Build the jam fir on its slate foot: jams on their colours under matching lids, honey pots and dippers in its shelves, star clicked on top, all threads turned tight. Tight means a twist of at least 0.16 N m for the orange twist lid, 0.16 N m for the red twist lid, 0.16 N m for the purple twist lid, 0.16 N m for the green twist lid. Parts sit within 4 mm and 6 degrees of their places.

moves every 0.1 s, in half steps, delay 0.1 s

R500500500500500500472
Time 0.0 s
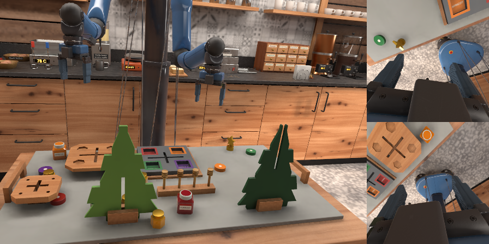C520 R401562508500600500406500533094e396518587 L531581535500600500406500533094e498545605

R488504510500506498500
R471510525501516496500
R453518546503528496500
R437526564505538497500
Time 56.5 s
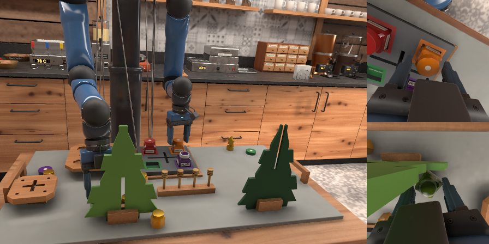C520 R451621415510597478409500458056e410557500 L502618511500600500589500547062e489575588

R500500500500500500460
R500500500500500500460
R500498500500500500460
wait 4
R500500500500500500460
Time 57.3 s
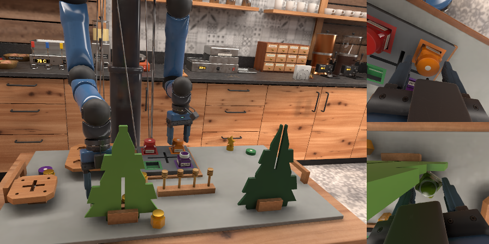C520 R451621415510597478409500458050e410557500 L502619511500600500589500547062e489575588

R500500500500500500465
hold
R500498500 L500498500
R499480501 L500480500
R499458501 L500458500500498500500
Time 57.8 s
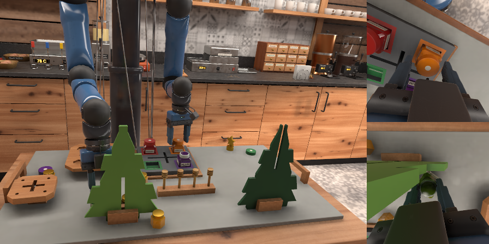C520 R451620415510597478409500458034e410558500 L502618511500600500589500547062e489575588

R502442504500498500500 L513458498499476499500
R503438514501494499500 L527470495499446499500
R512450539501488496500 L541480492497420500500
R520470569501480496500 L552486491496404499500
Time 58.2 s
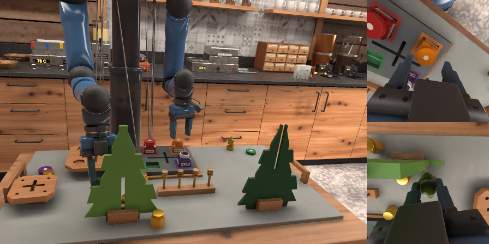C520 R451608417512597478411501455034e409560503 L505610510501600499572500569062e489575584

R530484591500478492500 L558494494496398499500
R537490604497478486500 L561500497497396500500
R541494611495474485500 L565508501497396500500
R543496612492472485500 L568516504500396500500
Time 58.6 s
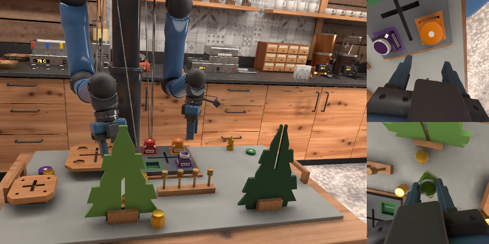C520 R457605435521596480418506443034e406566515 L517609508502600497513502599062e489575581

R547500610491472489500 L572518505500396500500
R551502609491470495500 L572518508499398499500
R560502600496470504500 L571516509497398500500
R563502590500472514500 L571512512497396500500
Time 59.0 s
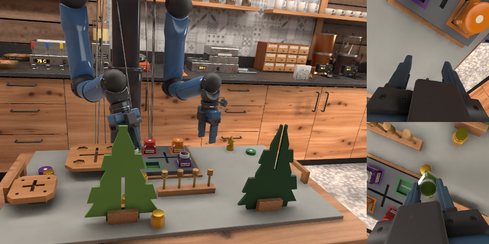C520 R467605459532592479433507426034e401573531 L532613509503600499438503579062e490576576

R557510568503476520500 L571510512497396500500
R544520544505484521500 L570510514497396500500
R525530523505492513500 L571508515497396500500
R509536508502496504500 L570506516496396502500
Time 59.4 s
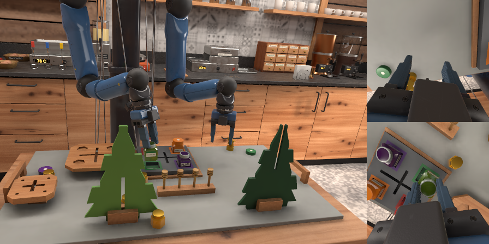C520 R480608475522597486447500415034e408572532 L550616513503600499400503501062e496576570

R500526503 L567504519494396500500
L563504521497398500500
L560504524497398503500
L559502528497396503500
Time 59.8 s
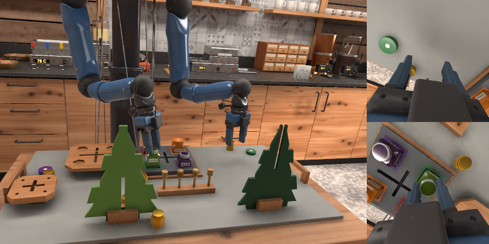C520 R480613476521597487448500415034e407572533 L565617517503600498429501430062e502575566

L556504531499396501500
L551506534500398503500
L545508534500400503500
L539510534500406503500
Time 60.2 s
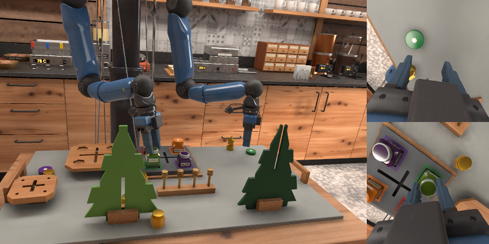C520 R480613475521597487448500415034e407572533 L577619524501600499499499400062e509574565

R500498500 L531508529501428501500
L520506522501450501500
L512502511501474501500
L504500504500492500500
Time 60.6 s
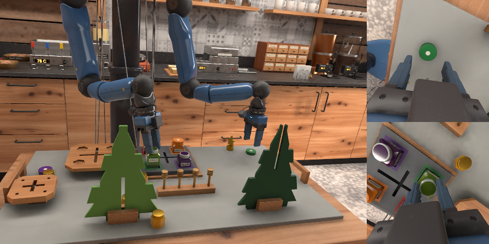C520 R480613475521597487448500415034e407572533 L582620529500600500544500410062e511573564

hold
hold
R500504500 L499498499500500500500
R503510500501502501500
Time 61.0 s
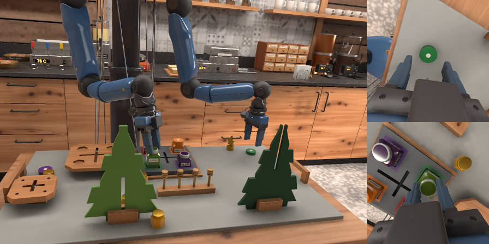C520 R480613475521597487448500415034e407572533 L583620530500600500548500412062e512573564

R503516500
R501520499
R500520500
R499514501
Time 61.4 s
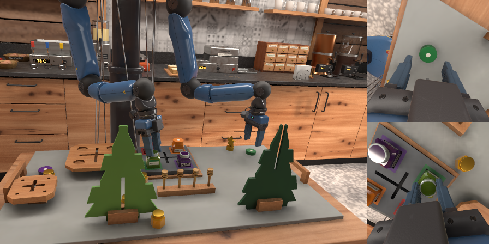C520 R481617475520597487447500415034e407572532 L583620530500600500548500412062e512573564

R499506501
hold
hold
R500502500500500500528 L501510501500478500500
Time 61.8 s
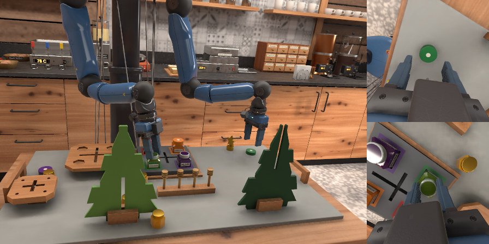C520 R481618475521597487447500415034e407572533 L583620530500600500548500412062e512573564

L501522501500460500500
L500534500500464500500
L500542500500476500500
L501544499
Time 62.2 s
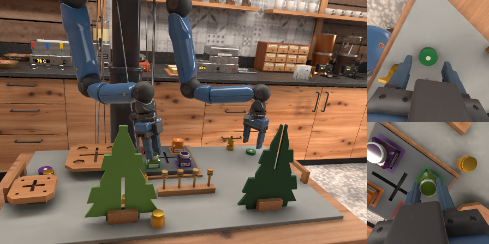C520 R481618475520597487447500415039e407572533 L583625530500600500565500424062e511573565

L500538500
L500522500
hold
hold
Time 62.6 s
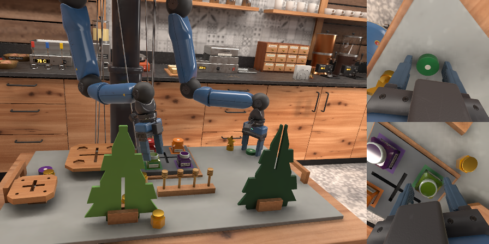C520 R481618475521597487447500415062e407572533 L583633530500600500568500427062e511573565

hold
L500500500500498500460
L500500500500498500460
L500500500500500500460
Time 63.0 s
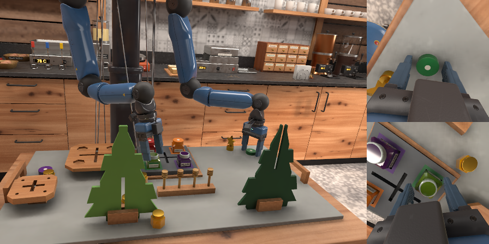C520 R481618475521597487447500415062e407572533 L583633530500600500569500428062e511573565

hold
L500498500500500500460
L500498500500500500490
R499496501 L500496500500500500490
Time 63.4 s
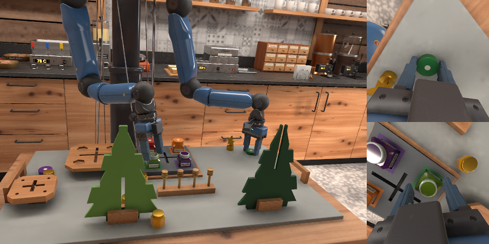C520 R481618475521597487447500415062e407572533 L583633530500600500569500427043e511573565

R494476503 L499476501500500500490
R489454506 L497454500
R485442508 L490442490500498500500
R479442508500498500500 L475442480501496501500
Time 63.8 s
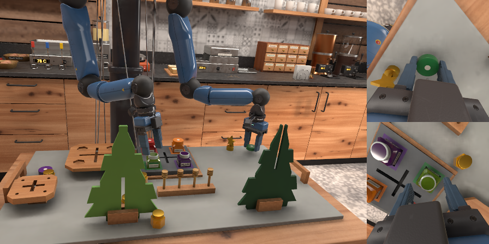C520 R479610476521597487447500415062e407572533 L582624529500600500569500428043e511573565

R458460501499496499500 L446452461501490501500
R433484492500494497500 L421464444501486501500
R408502484500492500500 L405474438500486503500
R389514478500488506500 L399478438500486503500
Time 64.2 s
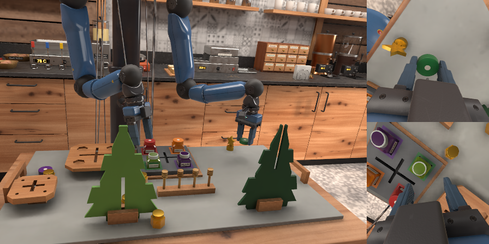C520 R465605475522597487451500413062e399574536 L567616518499600501575501434043e505574564

R382520474503486511500 L395484439500488503500
R383522472505488515500 L394488441499490501500
R383522472503488517500 L395488442499490501500
R382522474505488515500 L394488444499490501500
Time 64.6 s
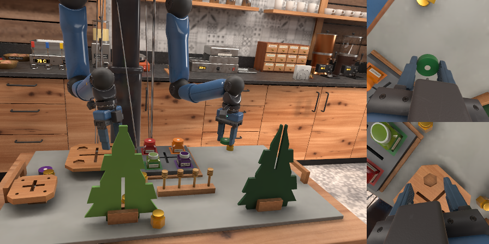C520 R439610469514599492460498408062e392575540 L544612505499600501581501441043e498575566

R382522474503490514500 L394488444496490502500
R382522474503490514500 L394490444496488502500
R380520475505488513500 L392490445496488502500
R382520477505490513500 L391492447499488501500
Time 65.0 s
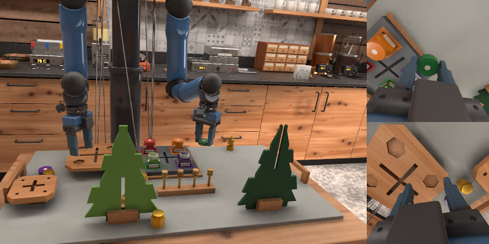C520 R417614464507600496467498406062e390575541 L524610494499600499585500447043e495575566

R388522479503492511500 L390494451499486501500
R400522483503494508500 L390496451499484501500
R426522488503498506500 L390498454501482501500
R452518493503502503500 L393498456503482500500
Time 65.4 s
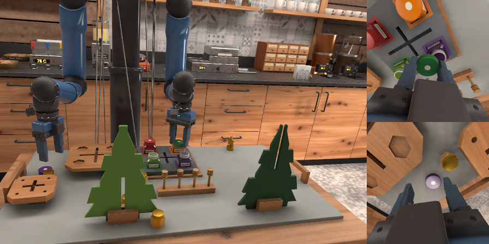C520 R393619460501600499472500404062e387575539 L497609483500600499591500458043e492574559

R476510496 L404502462500482500500
L426510471500486500500
L458522483501492501500
L484528493
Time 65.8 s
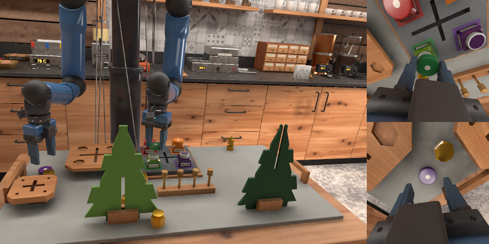C520 R389620460501600500471500404062e387575539 L480611476500600500595500468043e489573553

L497520497
hold
hold
hold
L500510500
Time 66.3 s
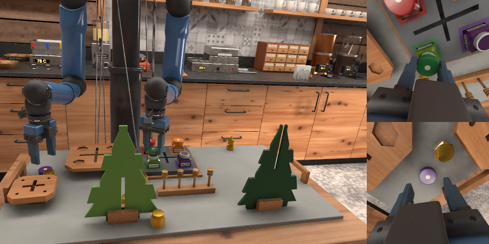C520 R389620460500600500471500404062e387575539 L480614476500600500595500468043e489573553

L501518501
L501518501
L501514499500504500500
L501508499499524499500
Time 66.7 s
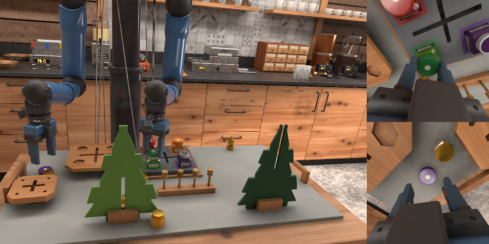C520 R389620460500600500471500404062e387575539 L480617476500600500595500468043e489573554

L500502500500550500500
L501502501500578500500
L501502501500598500500
L501502501500608500500
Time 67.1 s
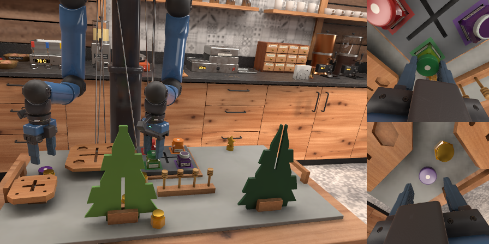C520 R389620460500600500471500404062e387575539 L480617476500600500571500430043e489573554

L501502501500610500500
L500502500500610500500
L500502500500608500500
L500502500500608500500
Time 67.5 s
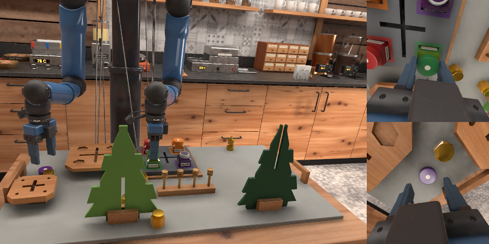C520 R389620460500600500471500404062e387575539 L480618476500600500497500400043e489573554

L500502500500610500500
L500502500500610500500
L500502500500608500500
L500502500500608500500
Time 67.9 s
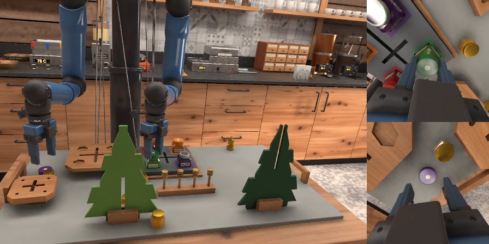C520 R389620460500600500471500404062e387575539 L480618475500600500432500427043e489573554

L500502500500610500500
L500502500500610500500
L500502500500608500500
L500502500500608500500
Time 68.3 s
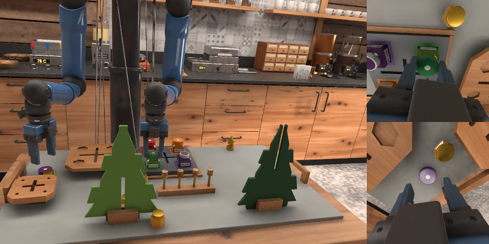C520 R389620460500600500471500404062e387575539 L480618475500600500400500501043e489573554

L500502500500610500500
L500502500500610500500
L500502500500608500500
L500502500500608500500
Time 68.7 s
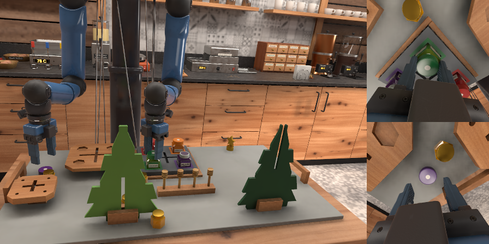C520 R389620460500600500471500404062e387575539 L480618476500600500440500580043e489573554

L500502500500610500500
L500502500500610500500
L500502500500608500500
L500502500500608500500
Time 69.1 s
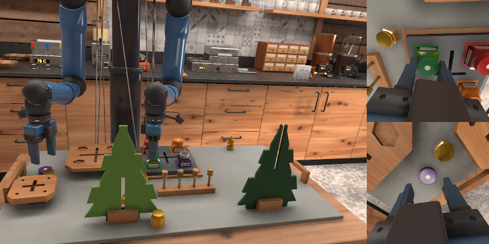C520 R389620460500600500471500404062e387575539 L480618476500600500518500598043e489573554

L500502500500610500500
L500502500500608500500
L500502500500604500500
L500502500500588500500
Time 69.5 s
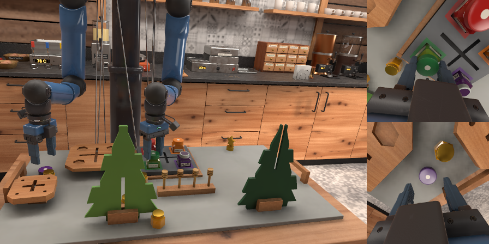C520 R389620460500600500471500404062e387575539 L480618476500600500584500554043e489573554

L500502500500566500500
L500502500500538500500
hold
hold
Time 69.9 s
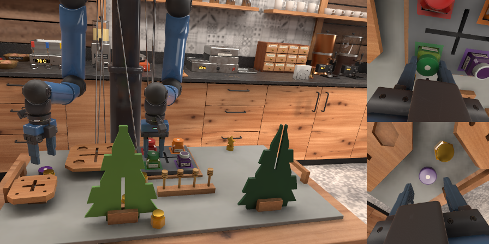C520 R389620460500600500471500404062e387575539 L480618476500600500599500515043e489573554

hold
L500502500500500500510
L500502500500500500508
hold
hold
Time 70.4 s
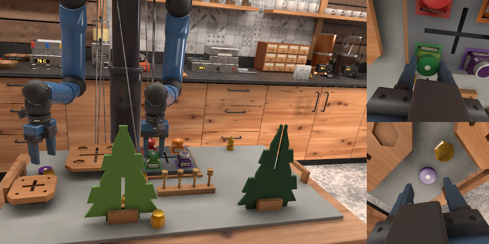C520 R389620460500600500471500404062e387575539 L480619476500600500599500515053e489573554

L500498500500488500500
L500498500500470500500
L500498500500452500500
L500500500500434500500
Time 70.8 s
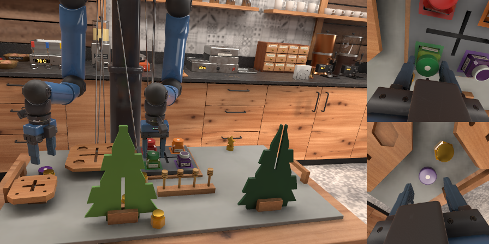C520 R389620460500600500471500404062e387575539 L480619476500600500595500530051e489573554

L500500500500424500500
L500500500500420500500
L500500500500428500500
L497500500500442500500
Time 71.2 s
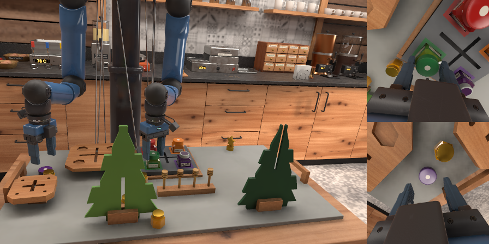C520 R389620460500600500471500404062e387575539 L480619476500600500564500577051e489573554

L499498501500462500500
L500498500500484500500
hold
hold
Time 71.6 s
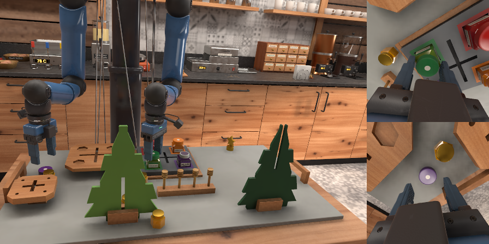C520 R389620460500600500471500404062e387575539 L480618476500600500545500589051e489573554

L500500500500500500460
L500500500500500500460
L500500500500500500460
hold
L500500500500500500460
